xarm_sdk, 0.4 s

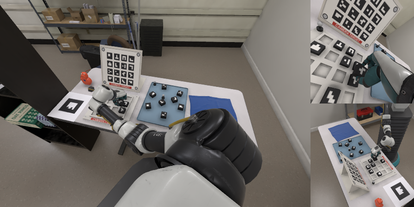R 560 -311 92, -1 -1 -100, 31 -95 0, 22, tips 15 21 124, 14 71 125, 6 45 63, -10 42 56, -22 41 51. Base. Head -50 51. Camera 44 -61 732, 40 -48 -78, -77 -64 1
arm.set_servo_cartesian([560.4, -310.8, 91.7, 179.9, 0.6, 18.2])
arm.set_gripper_position(191)
arm.move_thumb(15.3, 21.3, 124.2)
arm.move_index(14.3, 70.5, 125.0)
arm.move_middle(6.4, 45.3, 63.1)
arm.move_ring(-10.4, 42.3, 55.9)
arm.move_little(-21.6, 41.5, 51.3)
base.move(0.0, 0.0, 0.0)
head.move(-50.1, 51.1)

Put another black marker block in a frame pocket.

arm.set_servo_cartesian([594.6, -268.5, 60.7, 180.2, 0.2, 26.1])
arm.set_gripper_position(54)
arm.move_thumb(16.8, 40.0, 119.6)
arm.move_index(17.9, 53.3, 120.8)
arm.move_middle(6.4, 44.6, 63.7)
arm.move_ring(-10.6, 42.6, 55.5)
arm.move_little(-21.2, 41.4, 51.3)
